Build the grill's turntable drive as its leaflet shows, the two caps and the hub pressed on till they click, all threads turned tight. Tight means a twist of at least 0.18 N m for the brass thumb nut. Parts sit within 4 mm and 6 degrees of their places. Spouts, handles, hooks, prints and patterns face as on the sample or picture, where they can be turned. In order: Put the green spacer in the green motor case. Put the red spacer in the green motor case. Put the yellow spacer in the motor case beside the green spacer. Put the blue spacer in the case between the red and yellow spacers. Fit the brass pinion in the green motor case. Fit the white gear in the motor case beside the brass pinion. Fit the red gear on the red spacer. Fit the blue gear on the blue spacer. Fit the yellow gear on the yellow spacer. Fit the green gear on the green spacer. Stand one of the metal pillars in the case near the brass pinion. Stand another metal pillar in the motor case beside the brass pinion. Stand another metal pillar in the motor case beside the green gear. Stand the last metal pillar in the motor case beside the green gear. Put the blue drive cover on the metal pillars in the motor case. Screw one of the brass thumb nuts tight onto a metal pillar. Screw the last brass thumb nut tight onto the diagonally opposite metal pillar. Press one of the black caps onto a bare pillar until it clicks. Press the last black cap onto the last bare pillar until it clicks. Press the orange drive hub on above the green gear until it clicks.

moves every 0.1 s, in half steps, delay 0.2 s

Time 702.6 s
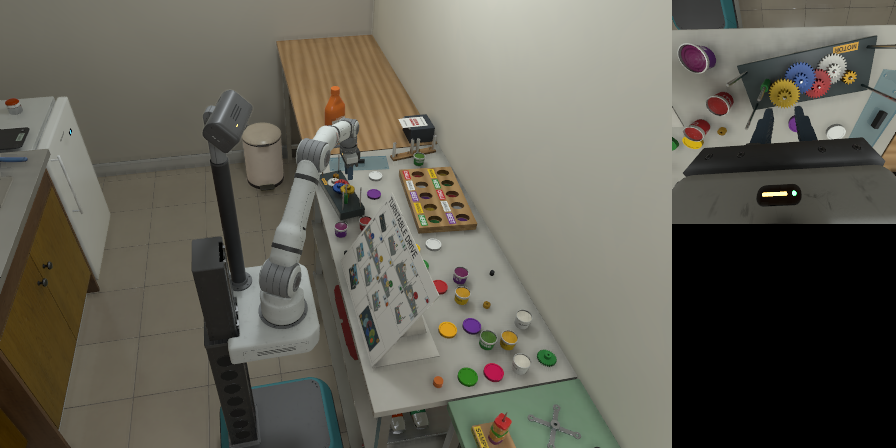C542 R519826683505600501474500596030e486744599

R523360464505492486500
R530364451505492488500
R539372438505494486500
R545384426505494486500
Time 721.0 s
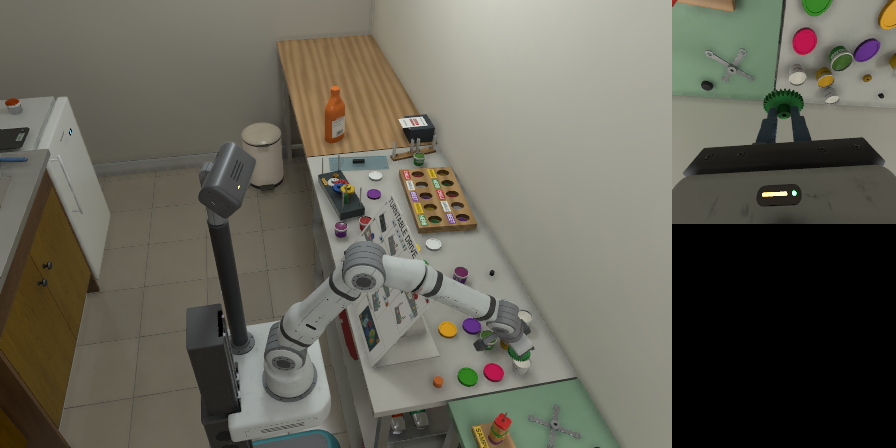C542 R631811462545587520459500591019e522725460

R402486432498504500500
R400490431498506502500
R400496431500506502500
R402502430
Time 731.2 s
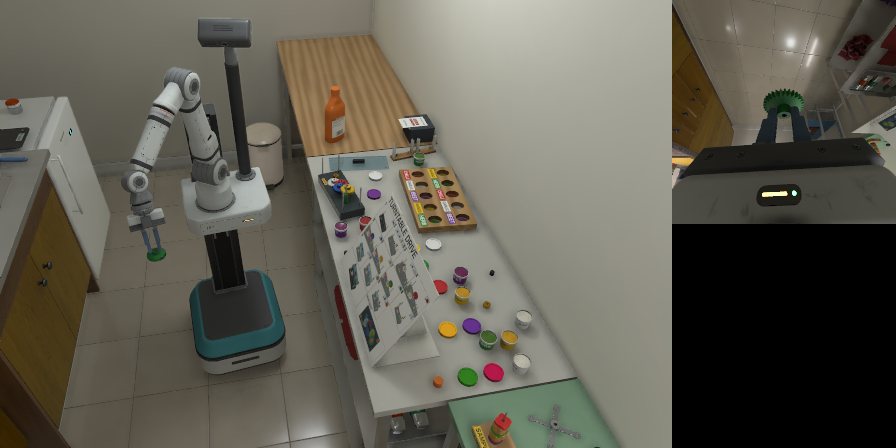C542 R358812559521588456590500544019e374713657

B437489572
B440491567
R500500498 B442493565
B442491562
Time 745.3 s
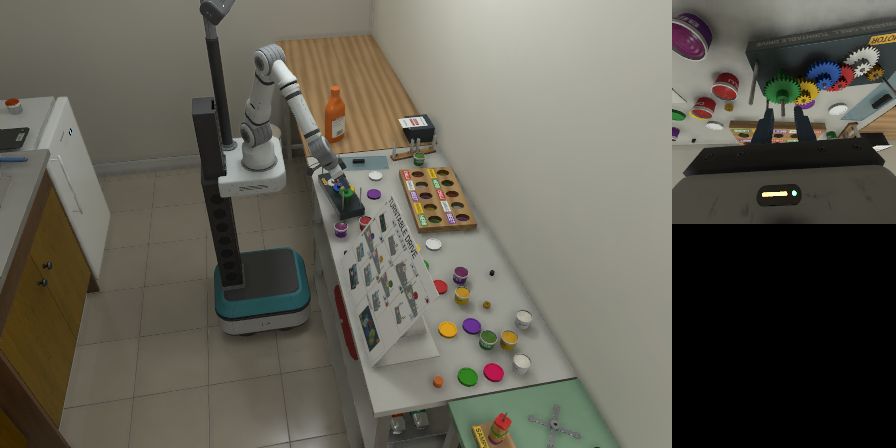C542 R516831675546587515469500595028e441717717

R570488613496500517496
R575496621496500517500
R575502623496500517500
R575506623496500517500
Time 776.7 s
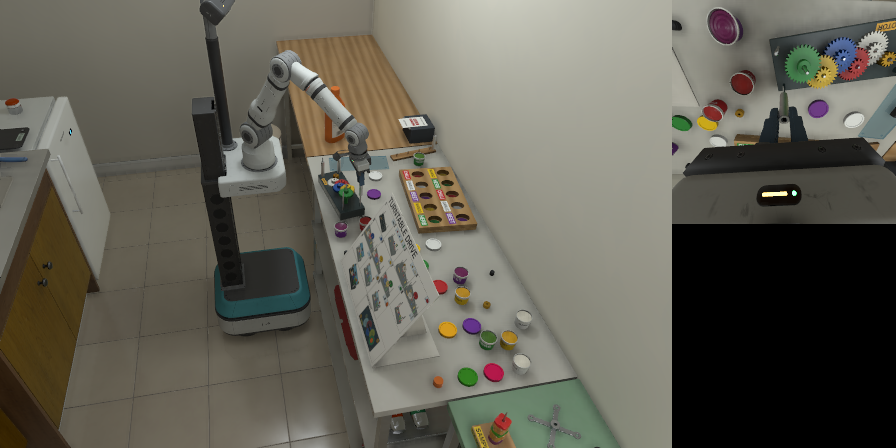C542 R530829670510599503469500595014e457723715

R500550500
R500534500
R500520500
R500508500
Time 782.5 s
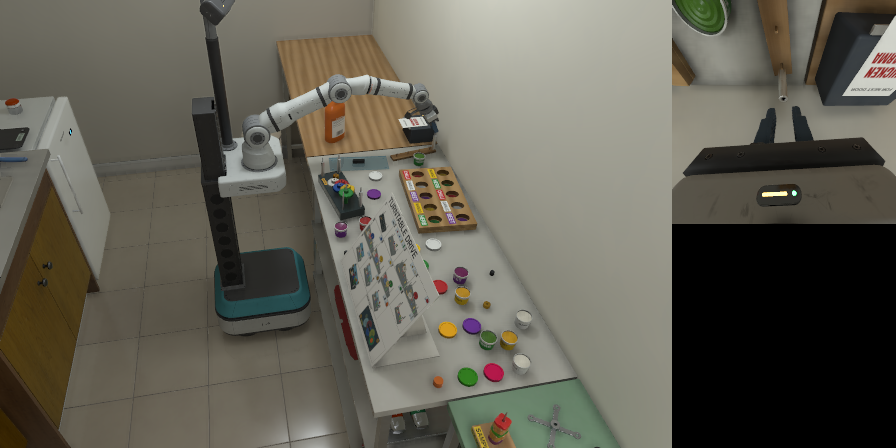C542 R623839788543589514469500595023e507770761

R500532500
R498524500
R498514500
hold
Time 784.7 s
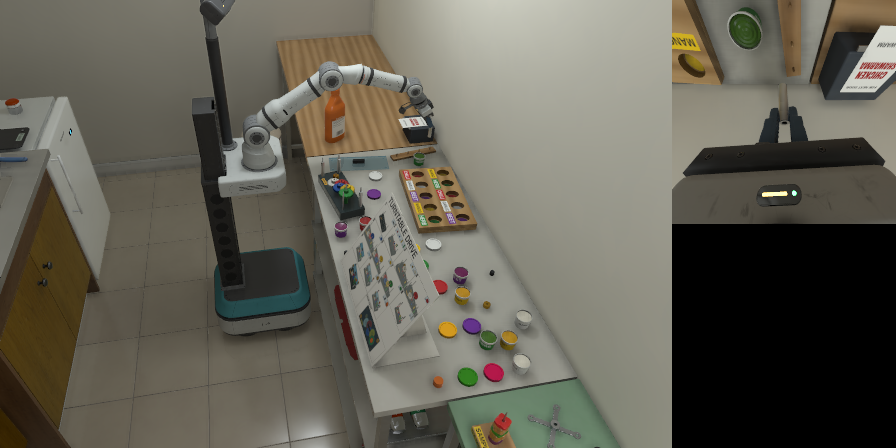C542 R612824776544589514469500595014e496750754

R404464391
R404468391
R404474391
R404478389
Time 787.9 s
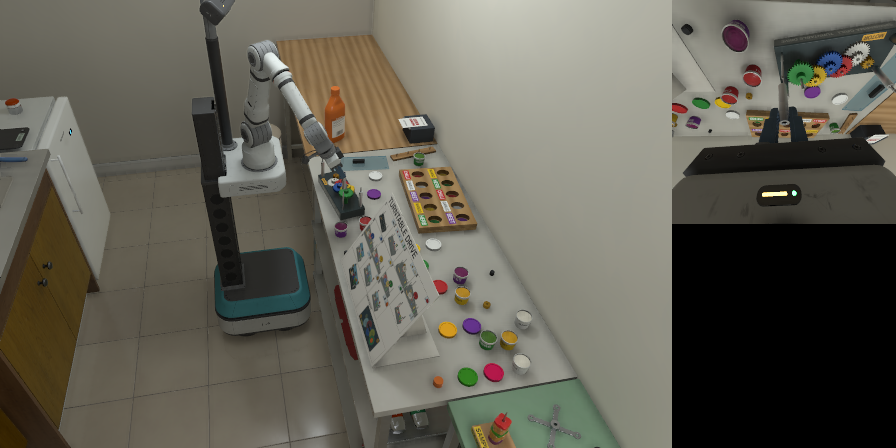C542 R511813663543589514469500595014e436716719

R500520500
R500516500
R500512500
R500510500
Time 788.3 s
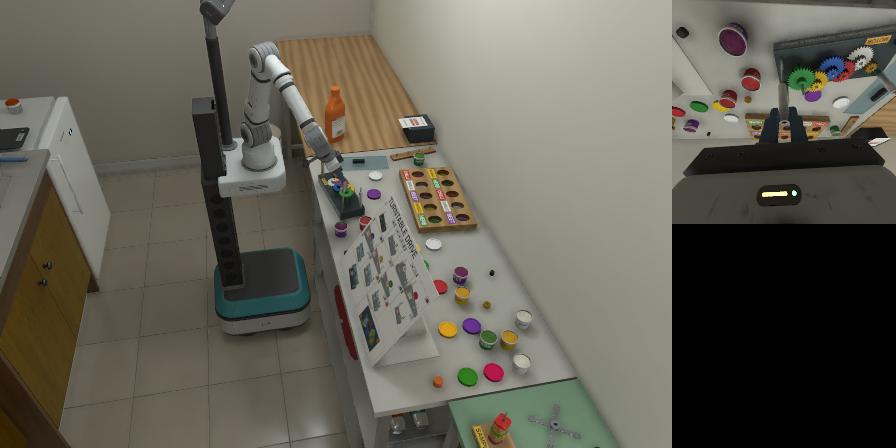C542 R512818663543589514469500595014e437716718

R500506500
hold
R500500500
hold
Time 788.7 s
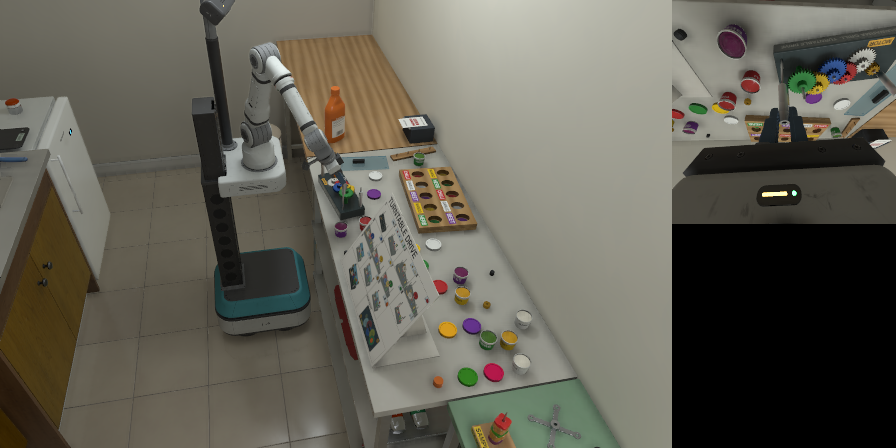C542 R512820663543589514469500595014e438717717

hold
R500514500
R500528500
R500548500
R500558500
R500564500
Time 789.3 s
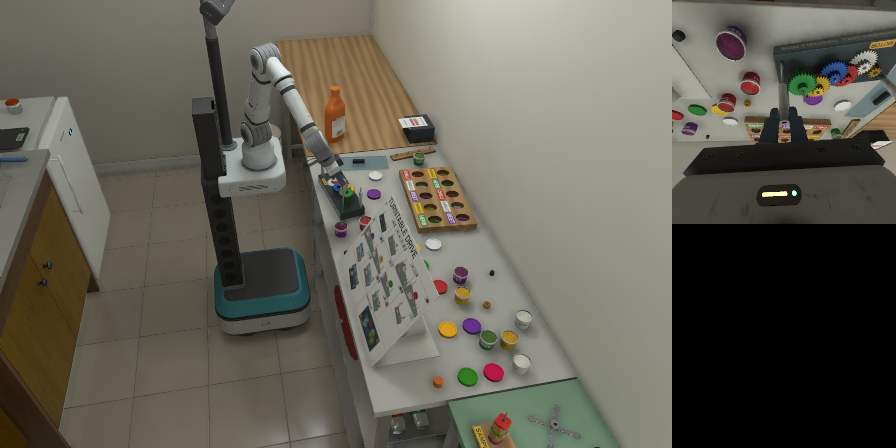C542 R511822663543589514469500595014e439717716

R500564500
R502558500
R502546500
R502530500
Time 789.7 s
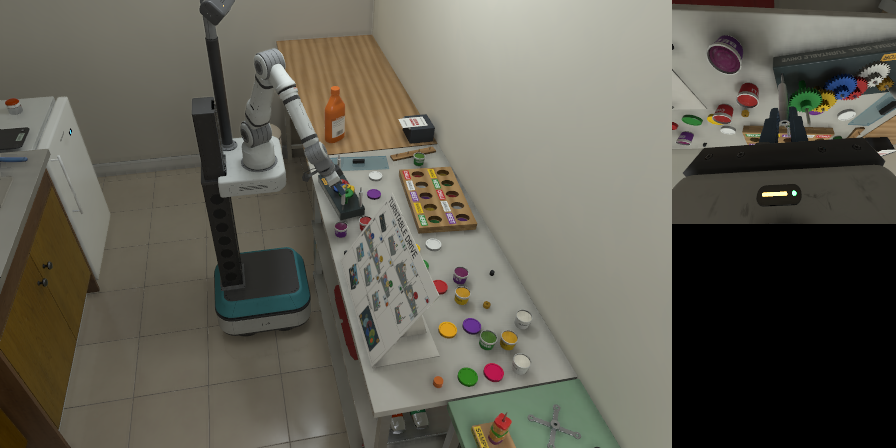C542 R511835663543589514469500595014e443720710

R502518500
R502508500
hold
hold
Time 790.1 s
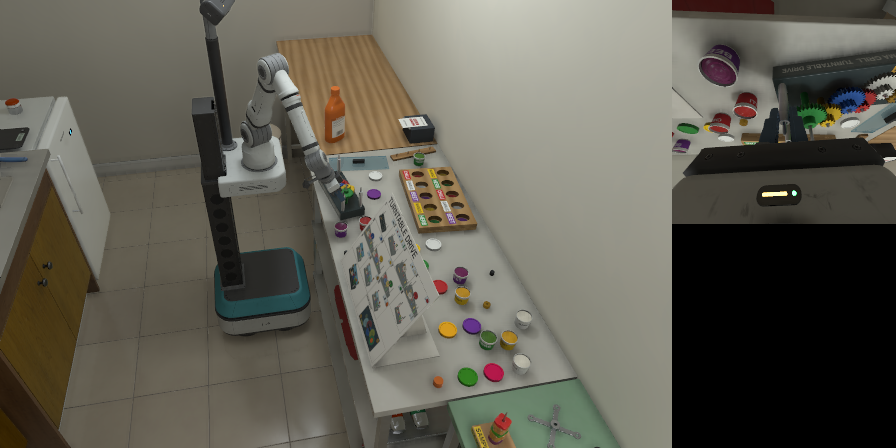C542 R511841663543589514469500595014e446722706

R502504500500500500510
R502500500500500500509
R502486500
R500466500
R498440504500502500500
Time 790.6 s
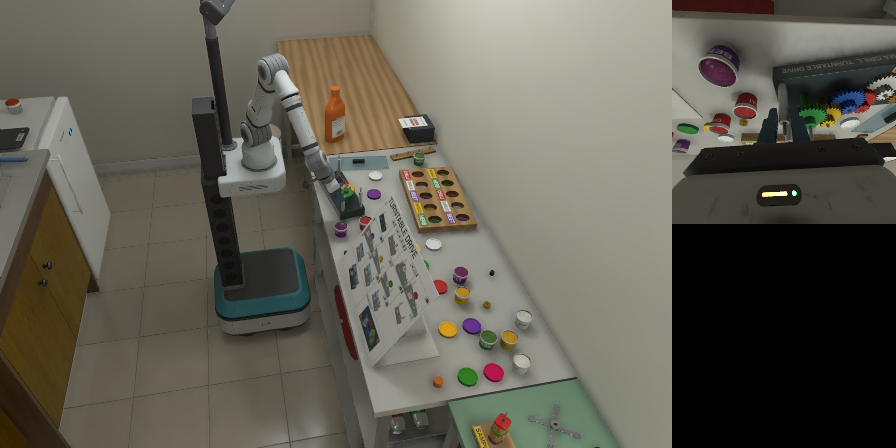C542 R511842663543589514469500595022e446722706

R501426510500506502540
R512426535499520506540
R522440560497536510540
R531456585499548512540
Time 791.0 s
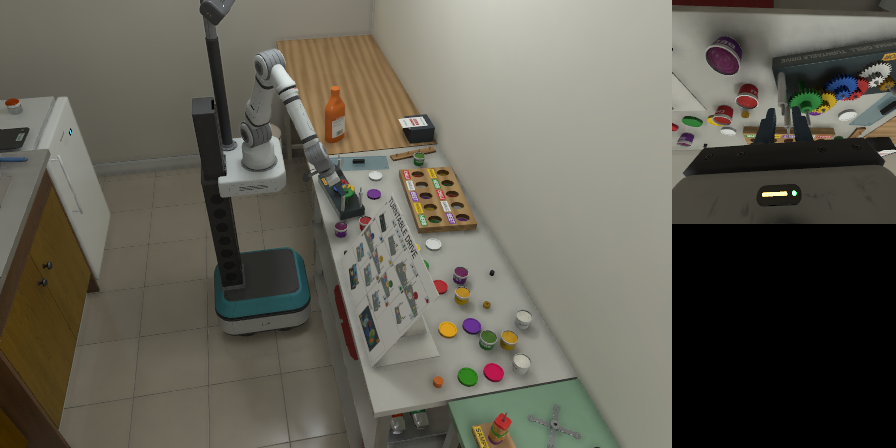C542 R512832664543589514471500596023e442719712

R534468595499554512533
R534486599501556512500
R537498601503554514500
R537512605505556514500
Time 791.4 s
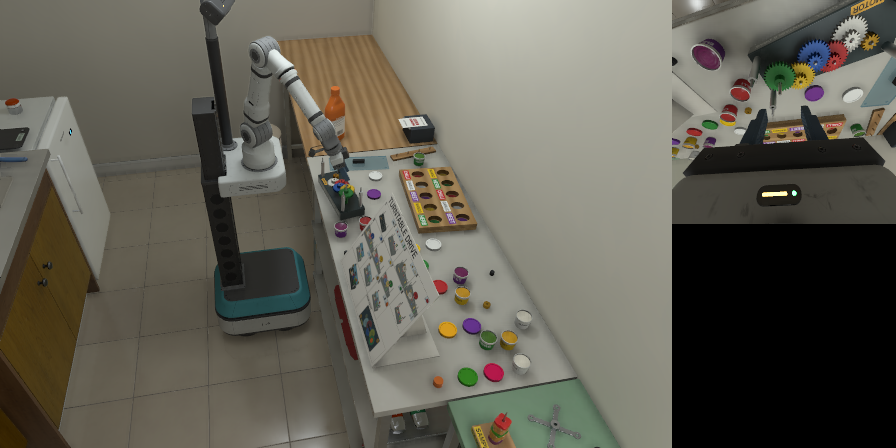C542 R517822678538593500500500600052e436714727

R535524605507556513500
R531534607507558513500
R529542610509560513500
R528548612511560511500
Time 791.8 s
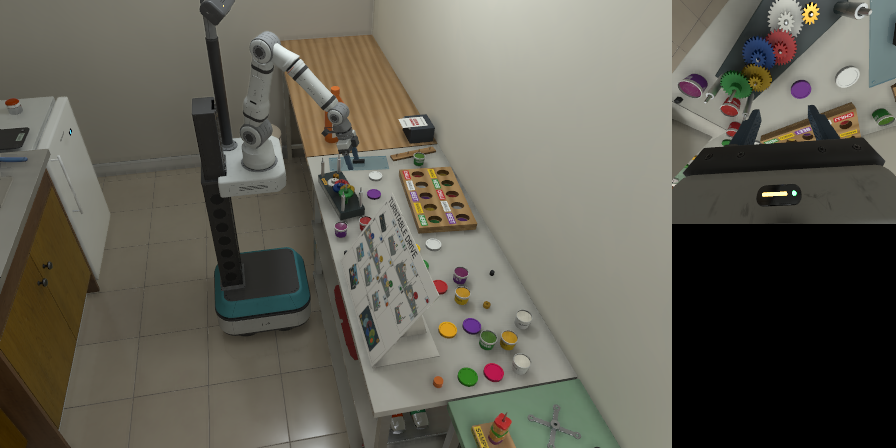C542 R524824699526596489536501593067e437714734

R524552612513560511500
R520554613513560511500
R516556613515562509500
R512558613515562507500
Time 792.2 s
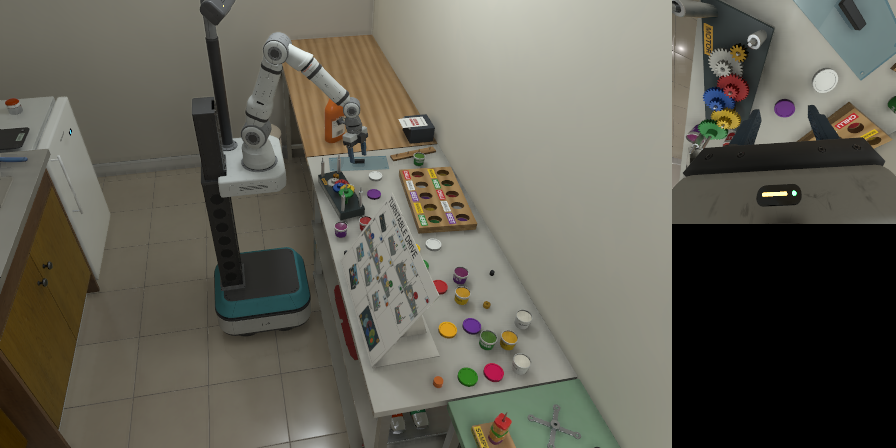C542 R530833721513598487570500571067e449717738

R506556614517560506500
R503552606517556504500
R502546592514548503500
R497534571512538501500
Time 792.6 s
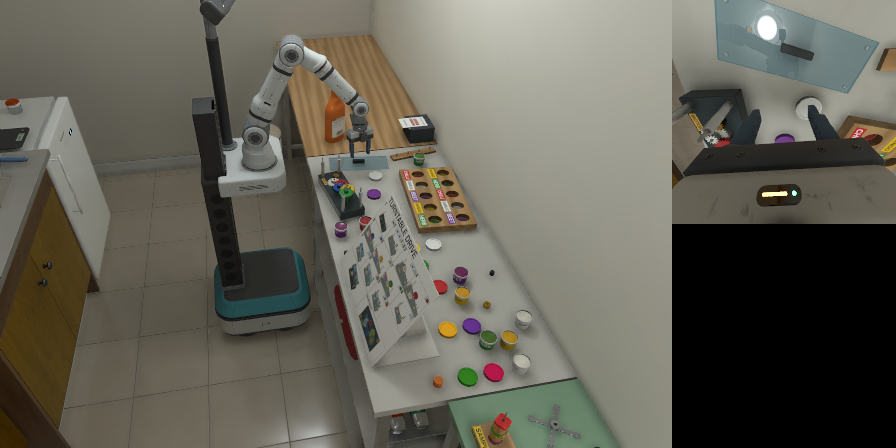C542 R532844744503600492593501537067e462722744

R497522547508524501500
R498512524506514499500
R499506510
R500500502502502500500
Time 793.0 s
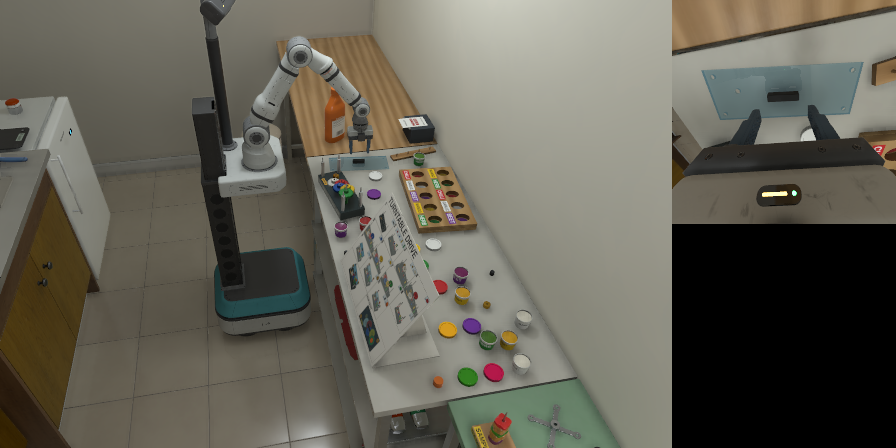C542 R532851759500600498599500511067e468725750

hold
hold
R500500500
hold
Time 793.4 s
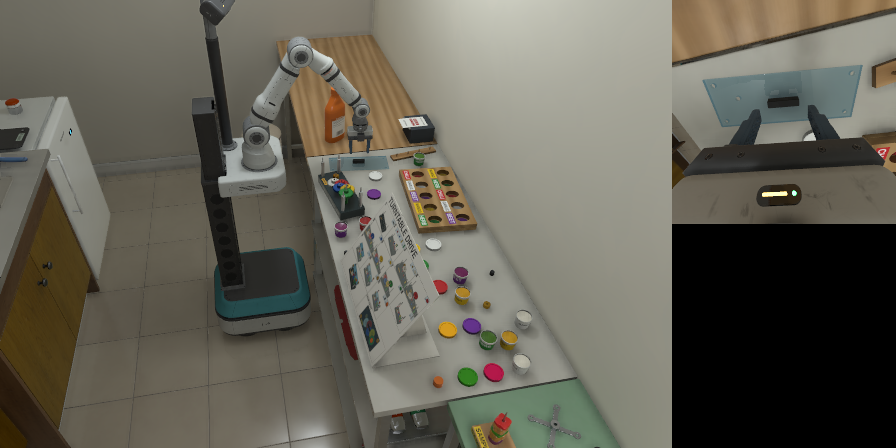C542 R532852760500600500600500508067e468725750

hold
R498508500
R498518498
R498532498
R500542498
R498546498
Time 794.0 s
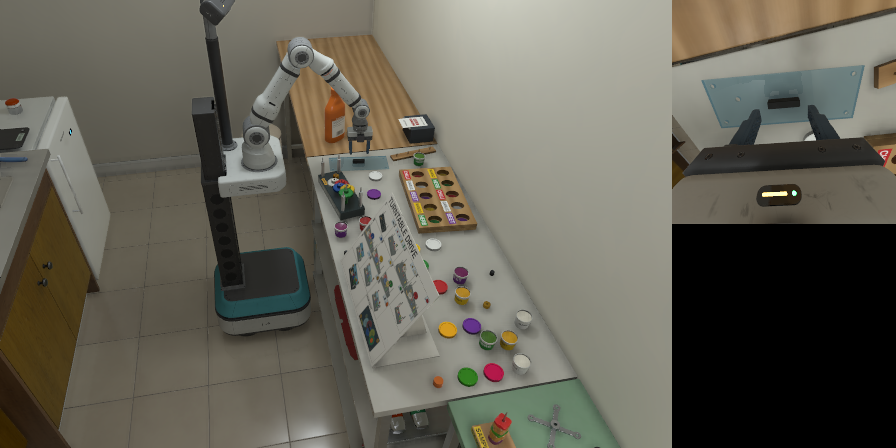C542 R532854760500600500600500508067e469726750

R500542498
R500534498
R500524500
R500512500
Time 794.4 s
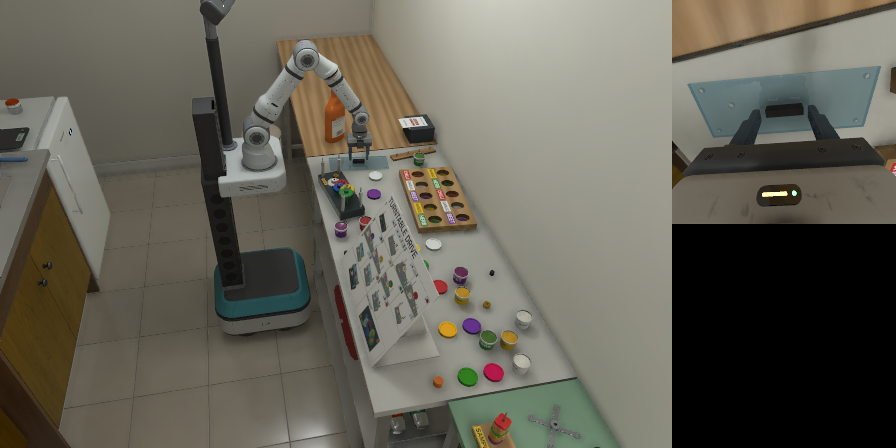C542 R531862760500600500600500508067e475730751

hold
hold
R500500500500500500483
hold
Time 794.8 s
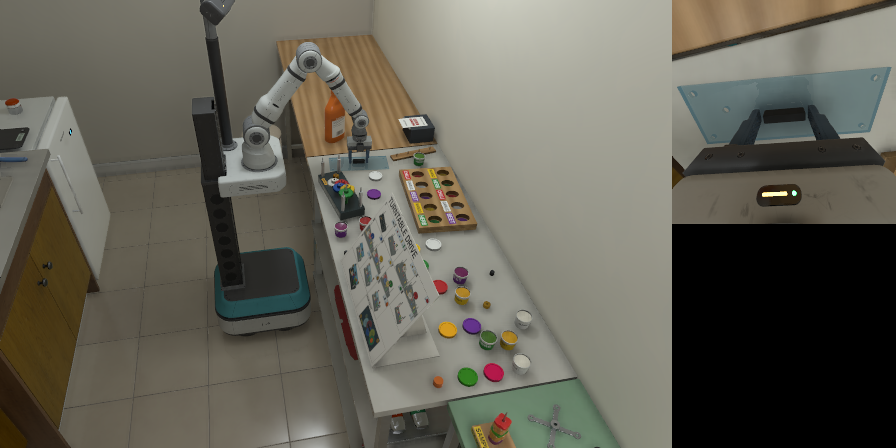C542 R531865759500600500600500508067e477731751

hold
hold
hold
hold
hold
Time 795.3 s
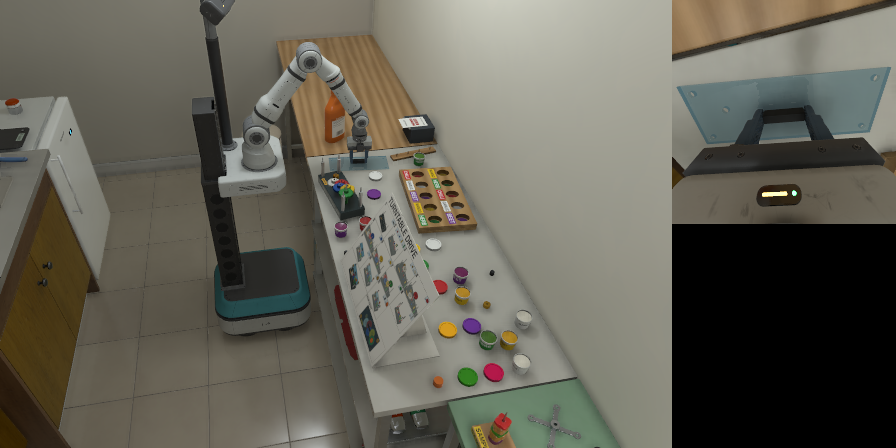C542 R531865760500600500600500508057e477731751

hold
R502486502500496500500
R504472502500492500500
R512448503500480500500
R520426500500466500500
R528402495500452500500
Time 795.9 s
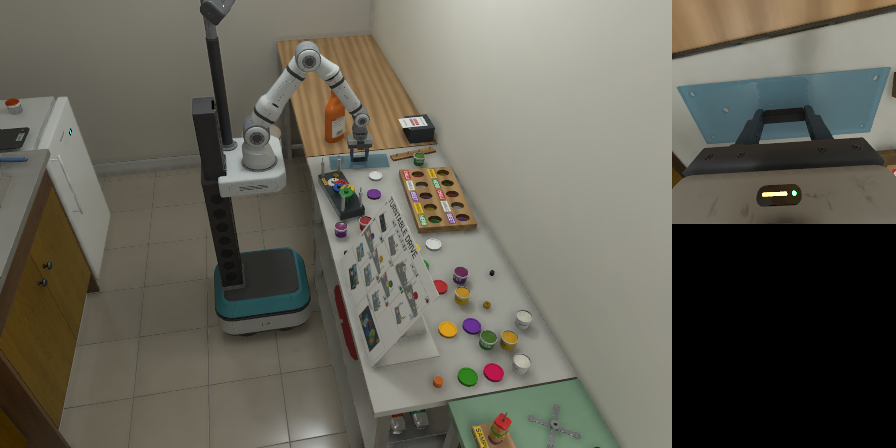C542 R532862760500600500599500512057e476730751

R529388487500444500500
R523382473500440498500
R516384458500440498500
R504392441500440500500
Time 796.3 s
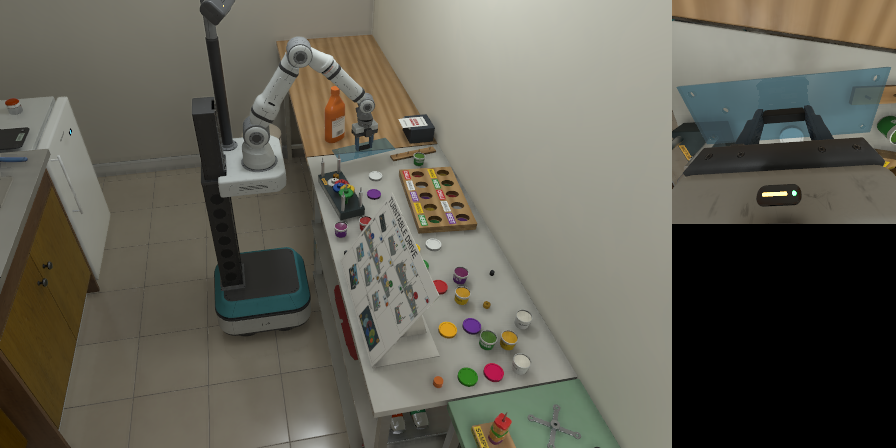C542 R537843758500600500590500544057e467725749

R494402426500438500500
R481418412500438500500
R470434401498438500500
R459456392498440500500
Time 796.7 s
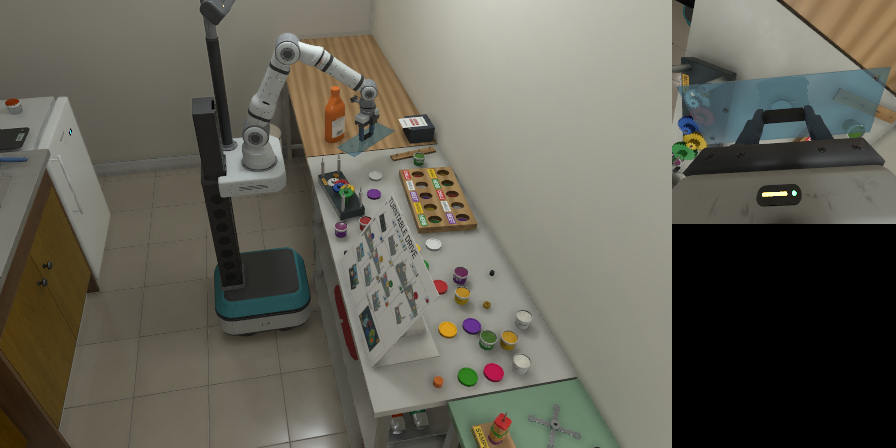C542 R538822746500600501563499577057e457719744

R452472388498440500500
R444490389498438500500
R438502390498438502500
R435518394498438502500
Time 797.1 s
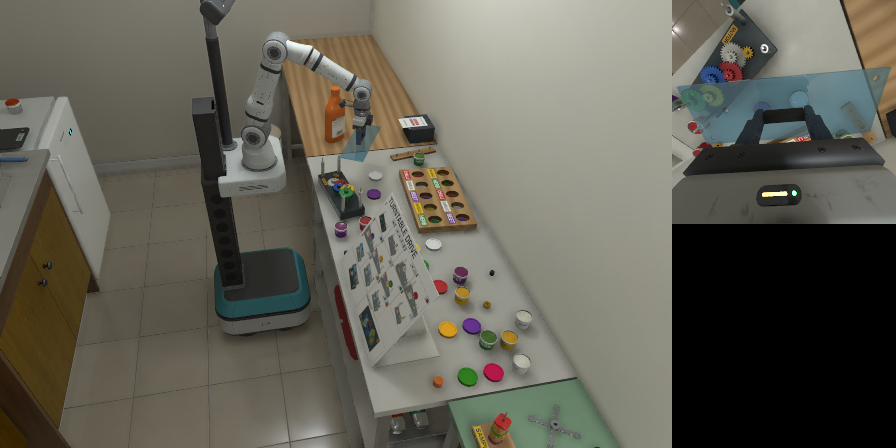C542 R530813725500600502526499597057e447716738

R435528400498440502500
R441536416498448500500
R449534433498456500500
R463528456498468500500
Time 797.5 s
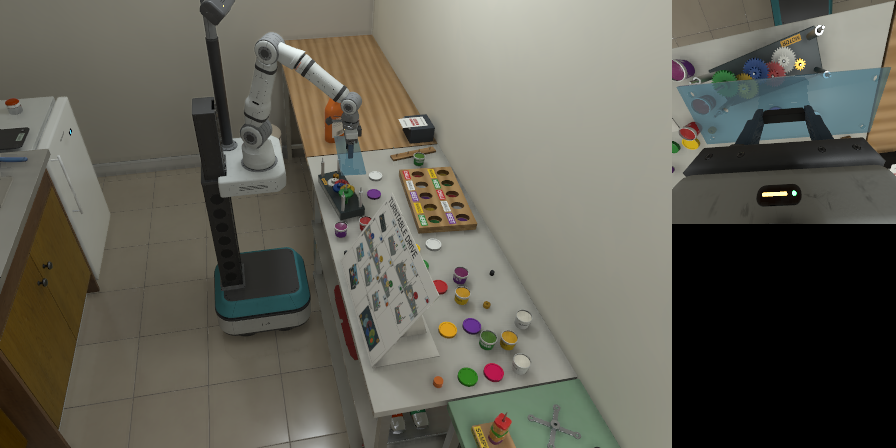C542 R517817704499600502484498599057e441715734

R477520474498480500500
R489510489
R496504496500496500500
hold
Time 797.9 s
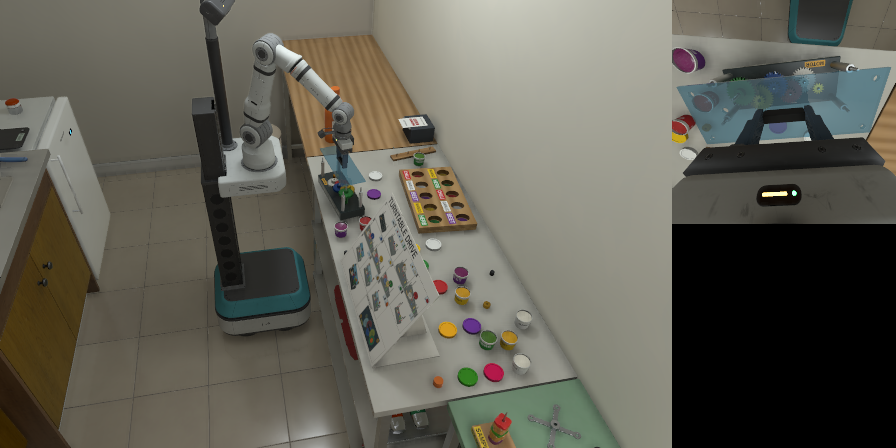C542 R510822696499600501465499594057e440714731

R500500500500500500500
hold
hold
hold
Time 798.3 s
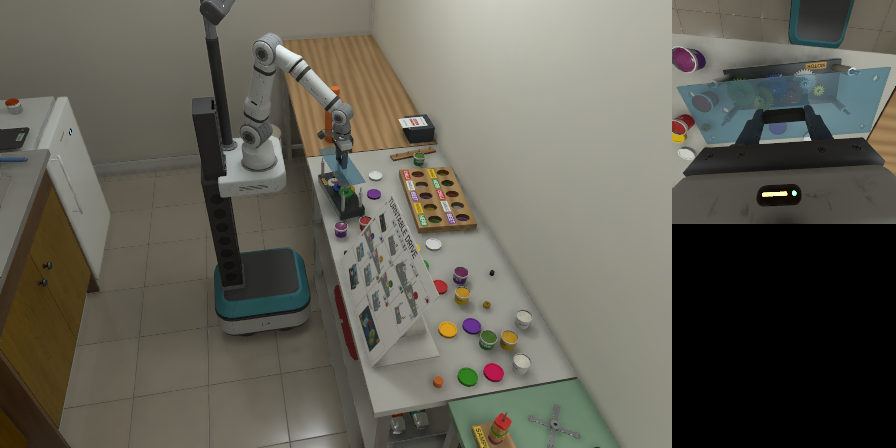C542 R510822696499600501464499593057e440714731

R500512498
R500524498500500502500
R500532498
R500530498
R500526500
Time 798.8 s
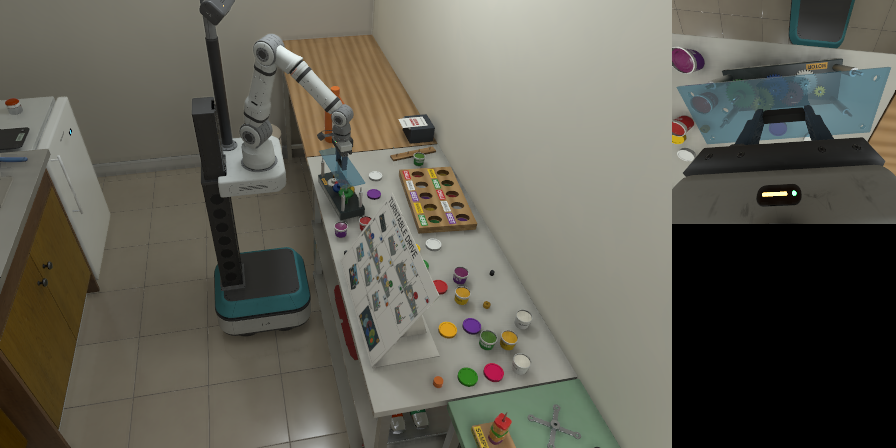C542 R510825696499600501464499593057e441715730

R500518500
R500514500
R500514500
R500520500
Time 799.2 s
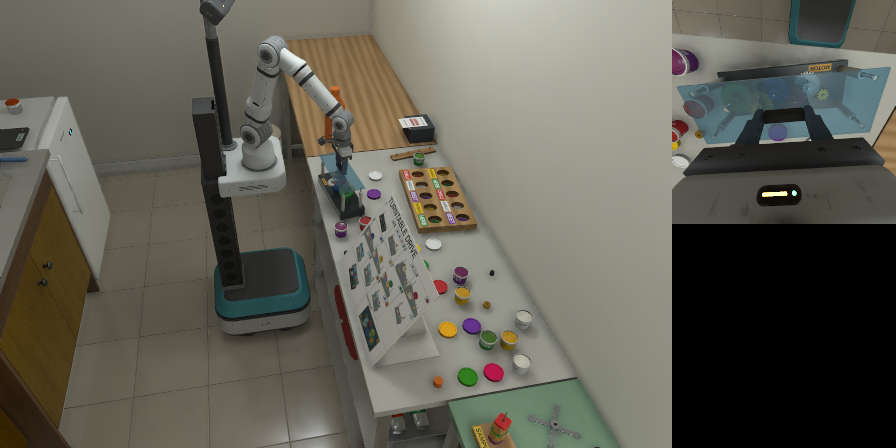C542 R510830696498600501464499593057e444716729

R500524500
R500522500
R500516500
hold
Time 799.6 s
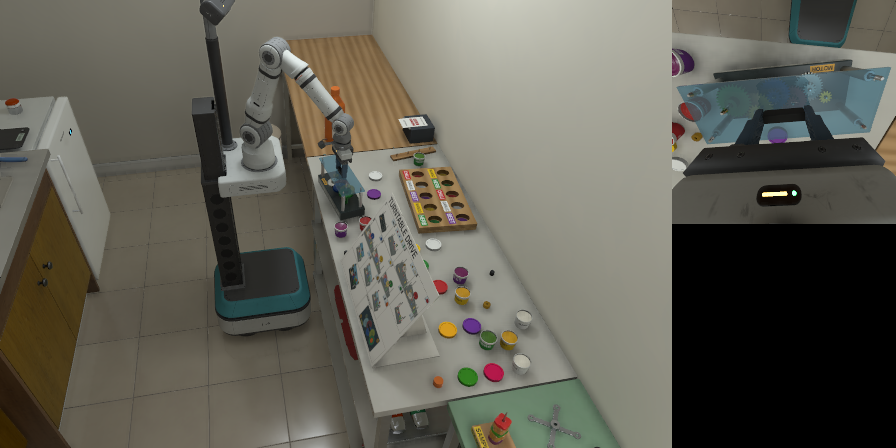C542 R510834696498600501464499593057e446717728

hold
hold
R500504500498500502510
R500500500498500502509
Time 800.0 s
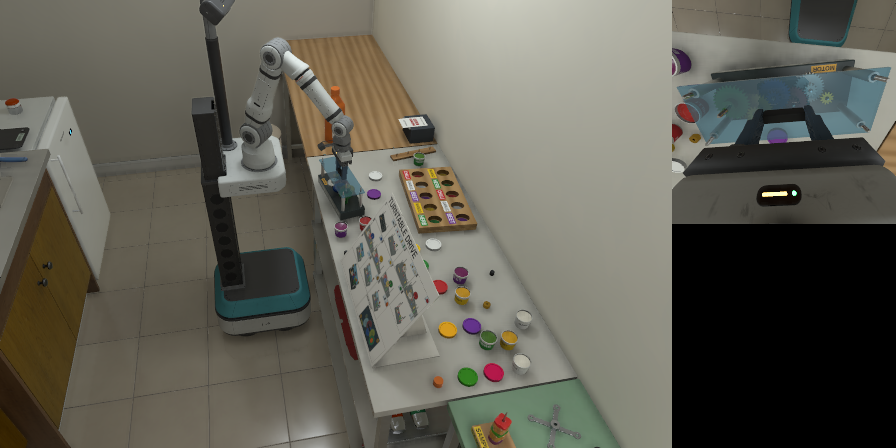C542 R510835696499600501464499593057e447717727

R500486500
R502466498
R513446487500498498500
R529436471500494500500
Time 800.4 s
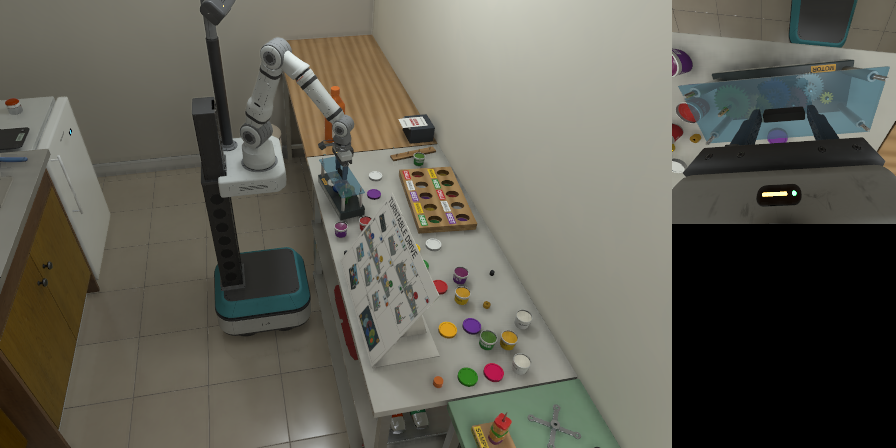C542 R510834696498600500464499593066e447717728

R553438450500490500500
R570452436500486500470
R583470427500484500500
R587484425500484500500
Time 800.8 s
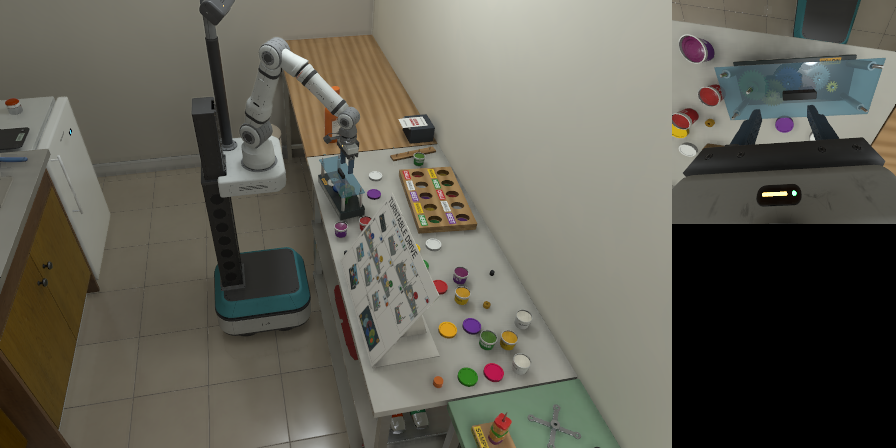C542 R518822689498600500460499592061e446717727

R589502426500484498500
R589518428498486498500
R585536431498486498500
R581548431500484498500
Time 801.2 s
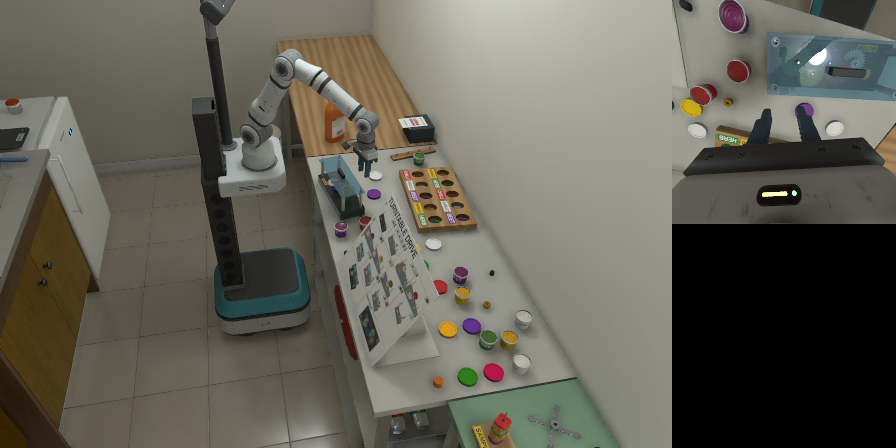C542 R535820674498600501450499586036e459724718

R575560432500484498500
R569566432500484498500
R562574435500484498500
R554580436500486498500
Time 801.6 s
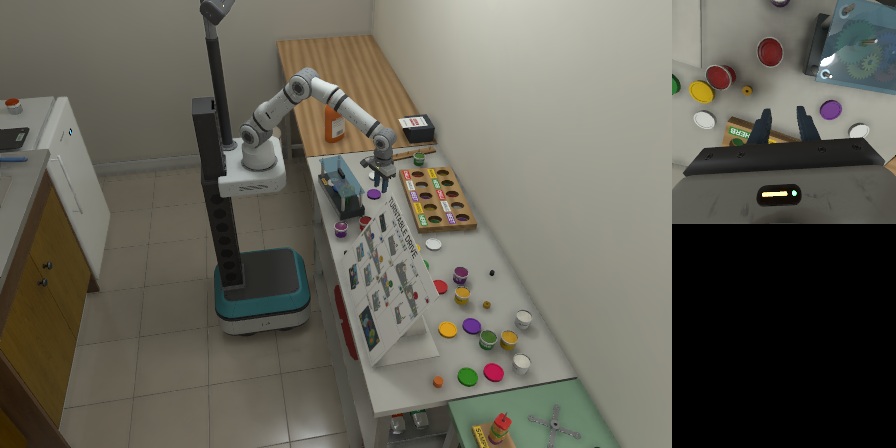C542 R551830660499600500441499581036e475737707

R544584435498486498500
R534580438498486498500
R521562454498488498500
R511540469500494498500
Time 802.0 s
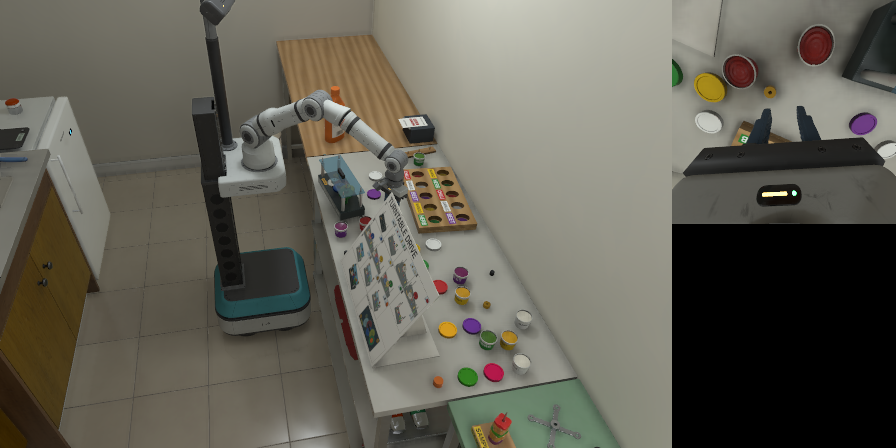C542 R561846647499600500433499574036e487754697

R505518485
R501508494500498498500
hold
hold
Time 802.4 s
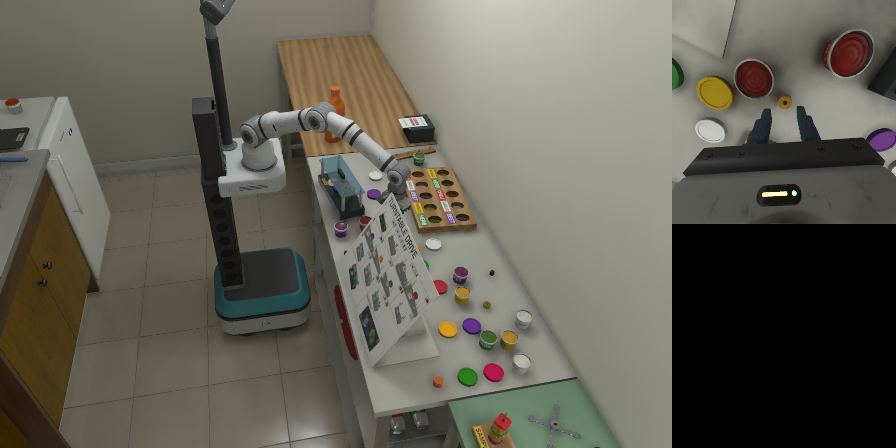C542 R563853642500600500430499571036e491764692

hold
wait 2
R500514502
R498528502
R498546502
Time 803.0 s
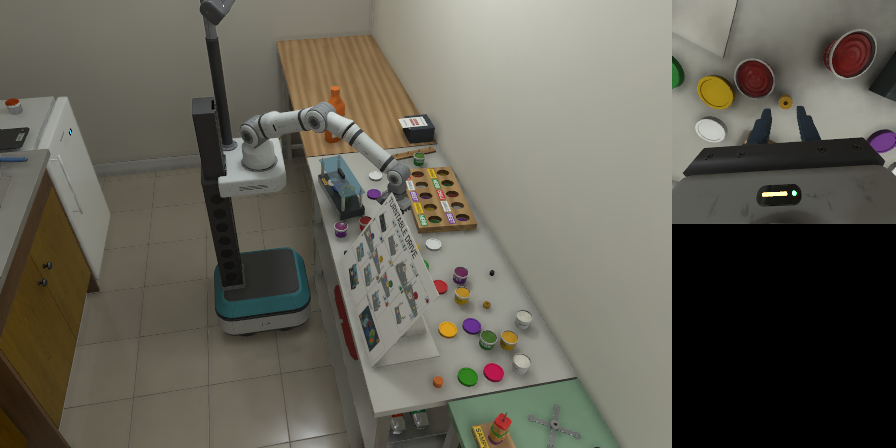C542 R563854642500600500429500571036e491764692

R498552502
R498550502
R500538502
R500520500
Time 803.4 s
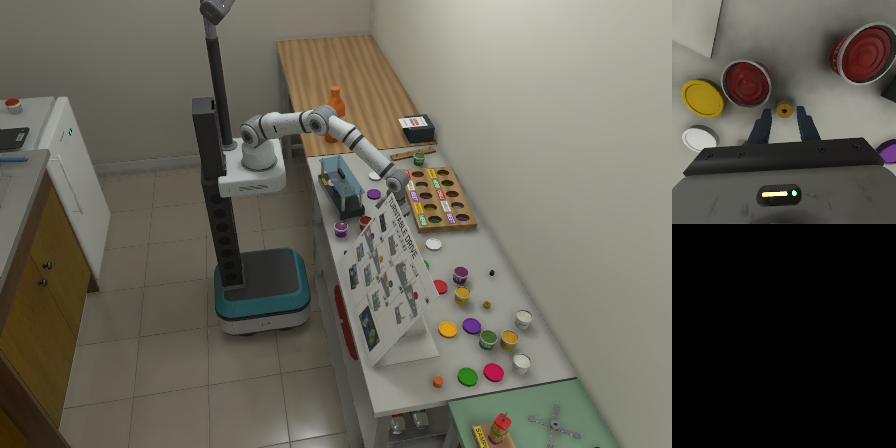C542 R563863642500600500429500571036e492767691

hold
hold
R500498500500500500485
R500500500
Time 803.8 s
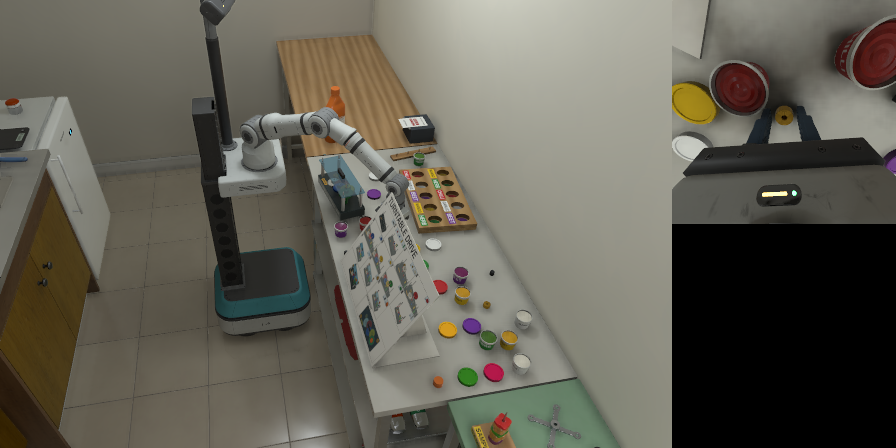C542 R563866642500600500429500571036e493769690

hold
hold
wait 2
R500484500500498500500
R498462502500492500500
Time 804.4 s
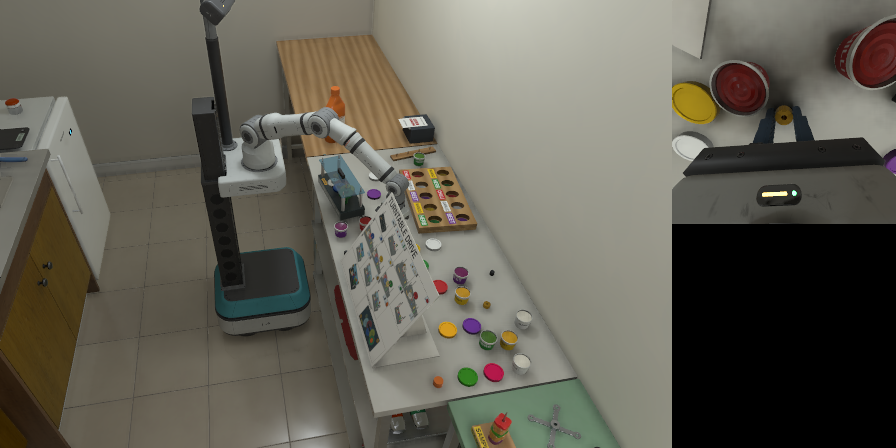C542 R563866642500600500429500571024e493769690

R491424509500478500500
R480398520500466500500
R466382538500458500500
R449384555500454502500
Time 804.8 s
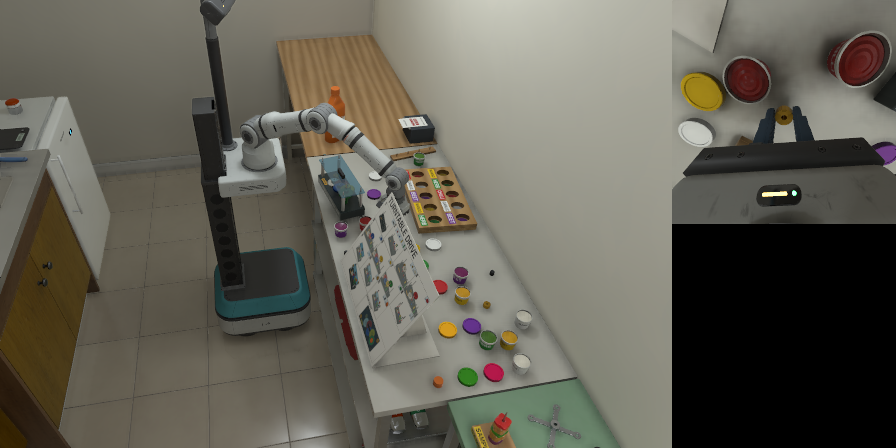C542 R562857643500600500423500564024e491765692

R435394569500452502500
R426408580500452500500
R417424589500452500500
R411436596500452502500
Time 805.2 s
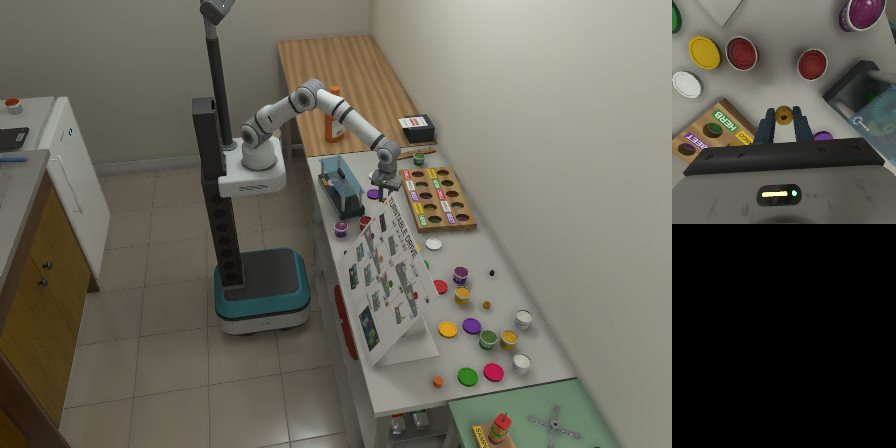C542 R552835654500600500407500536024e481745701

R408448598500452502500
R406456600500452502500
R404464602500452502500
R404472604500452502500
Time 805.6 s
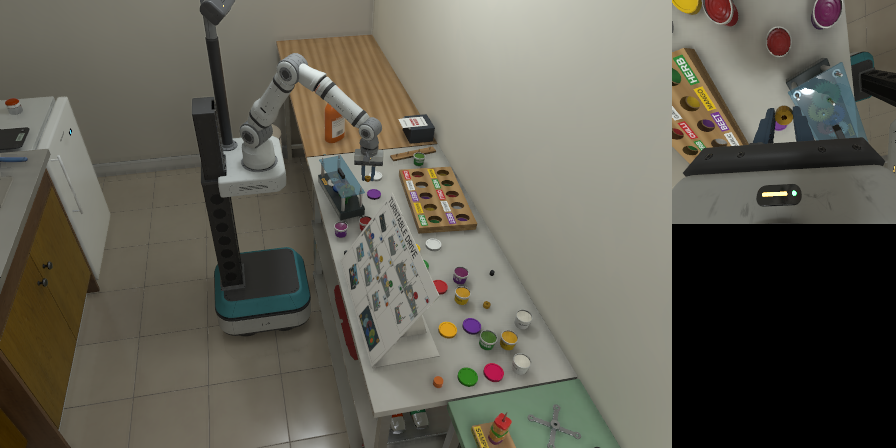C542 R534822673500600500400500504024e463726715

R404480606502452502500
R402486607502452502500
R400494607500452500500
R402500605500452500500
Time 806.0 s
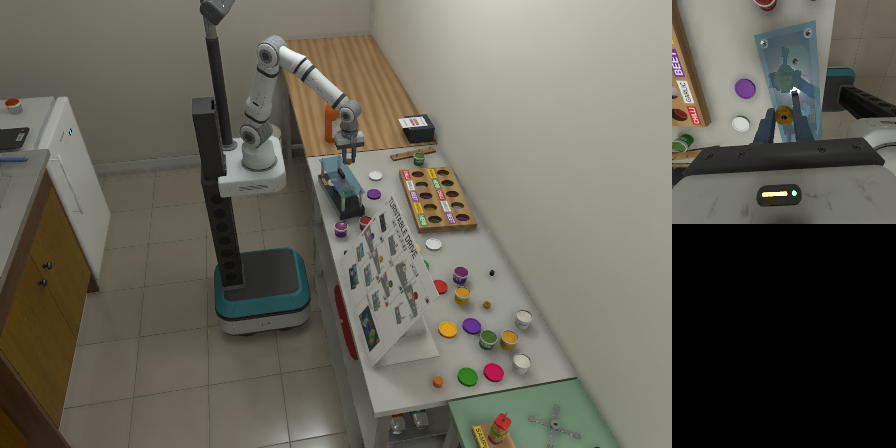C542 R515817694500600500404500471024e443716729

R408510600500454502500
R419518589502458502500
R442524564502470502500
R466524538502482500500
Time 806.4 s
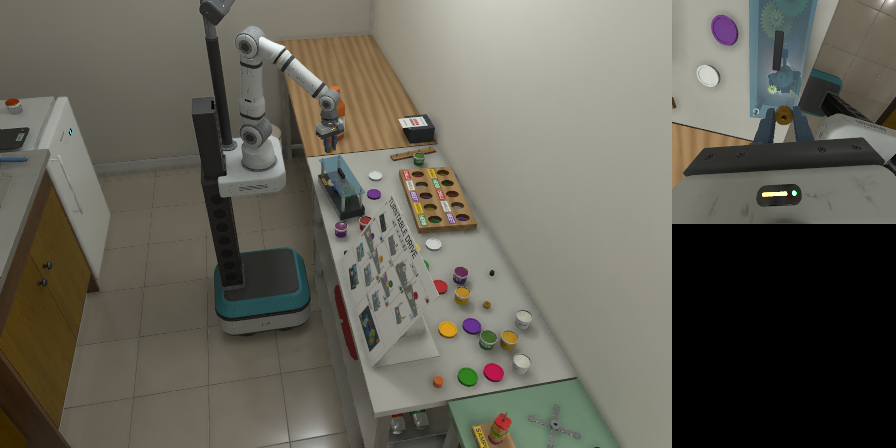C542 R496817714500600499419500442024e422712740

R488516515500490500500
R497508506
hold
hold
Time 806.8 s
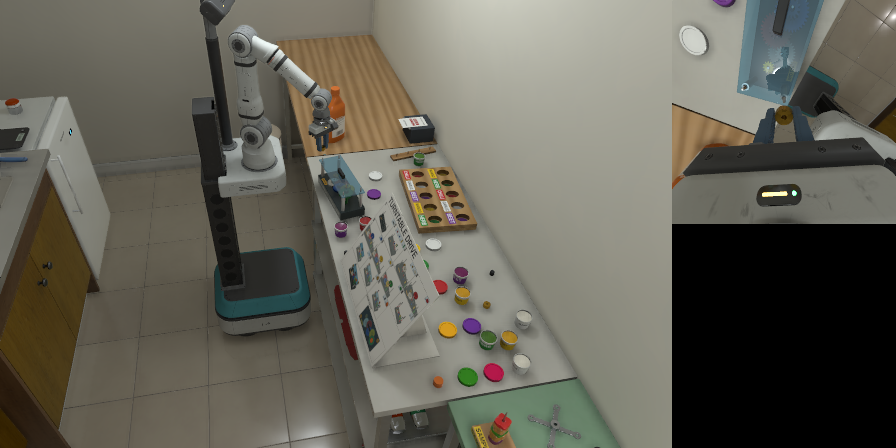C542 R490821721500600500427500432024e414712743

hold
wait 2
R500514498
R502528498
R502538498
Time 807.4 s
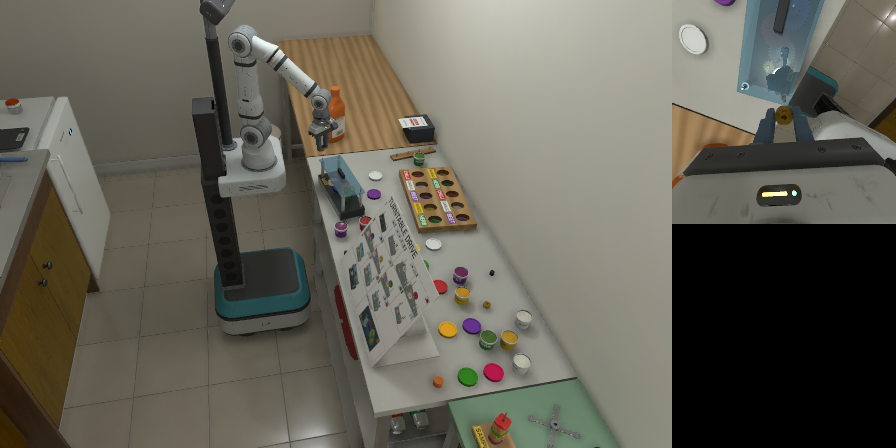C542 R490821721500600500427500432024e415712743

R502536500
R500530500
R500522500
R500518500
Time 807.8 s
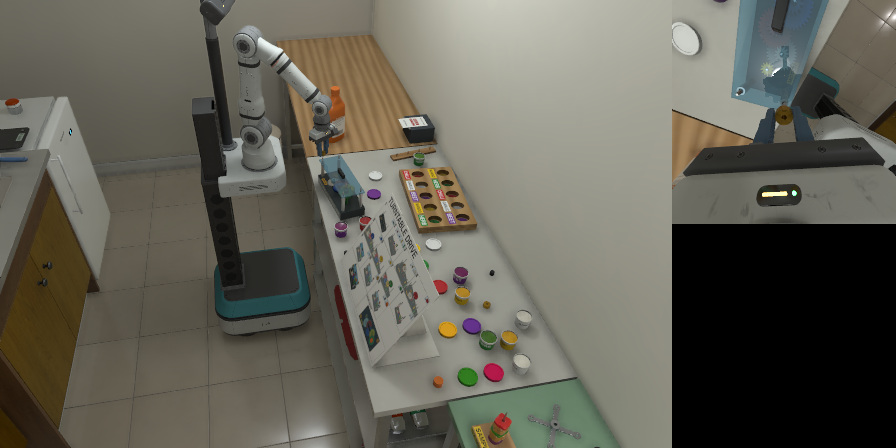C542 R490829721500600500427500432024e419712741

R500516500
R500516500
R500514500
hold
